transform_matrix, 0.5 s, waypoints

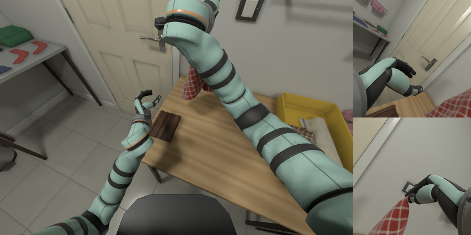R 597 -90 407, 70 -20 -68, 52 -51 68, 0, tips 12 39 104, 18 43 106, 3 39 106. L 508 87 201, 80 -59 -9, -59 -81 0, 32, tips 13 -17 104, 18 -61 105, 3 -62 105. Base. Head 0 46. Camera 143 0 551, 59 0 -81, 0 -100 0
right matrix: 0.488 0.519 0.702 0.597 0.834 -0.514 -0.200 -0.090 0.257 0.683 -0.684 0.407; gripper: 0.000; thumb: 0.012 0.039 0.104; index: 0.018 0.043 0.106; middle: 0.003 0.039 0.106
left matrix: 0.068 -0.590 0.805 0.508 -0.055 -0.807 -0.587 0.087 0.996 -0.005 -0.088 0.201; gripper: 0.032; thumb: 0.013 -0.017 0.104; index: 0.018 -0.061 0.105; middle: 0.003 -0.062 0.105
base: 0.000 0.000 0.000
head: -0.001 0.799

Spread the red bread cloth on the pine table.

right thumb: 0.017 0.071 0.085; index: 0.015 0.018 0.092; middle: 0.005 0.026 0.097
left matrix: 0.068 -0.590 0.804 0.508 -0.056 -0.807 -0.588 0.088 0.996 -0.005 -0.088 0.201
base: 0.000 0.000 -0.027
